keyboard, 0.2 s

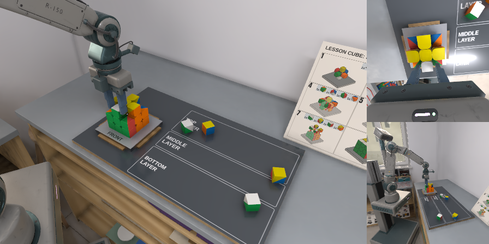R -186 450 592, 1 100 1, 82 0 -58, 39. Camera 1351, 0 65 76, 100 -1 0

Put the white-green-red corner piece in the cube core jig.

> d24 r10 s17 e5
